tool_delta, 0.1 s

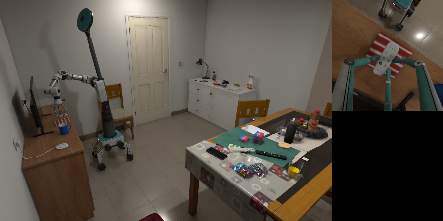R -1193 840 1964, 0 100 0, 57 0 -82, 36, tips 0 -34 199, 16 11 198, -16 12 198. Base. Camera 1718, 0 37 93, 100 1 0

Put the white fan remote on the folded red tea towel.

R487549524499500504484t500519496i502489499m498489499 B500500500
